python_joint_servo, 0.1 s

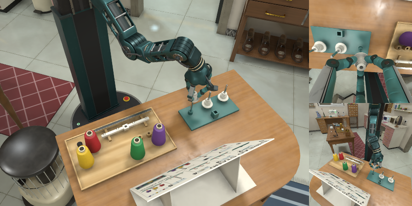R joints -11 39 86 27 -94 144, 589 143 135, 0 -1 -100, -57 -82 1, 22, tips 0 -18 152, 17 10 152, -16 9 152. Torso joints 673. Camera 1064 -415 950, -50 38 -77, 59 81 1
arm.servo_j([-0.185, 0.681, 1.506, 0.463, -1.643, 2.518])
arm.gripper.move(0.022)
arm.move_thumb(0.000, -0.018, 0.152)
arm.move_index(0.017, 0.010, 0.152)
arm.move_middle(-0.016, 0.009, 0.152)
torso.move(0.673)

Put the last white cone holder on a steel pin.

arm.servo_j([-0.187, 0.667, 1.498, 0.456, -1.621, 2.506])
arm.gripper.move(0.007)
arm.move_thumb(0.000, -0.004, 0.144)
arm.move_index(-0.002, -0.002, 0.140)
arm.move_middle(0.003, 0.000, 0.142)
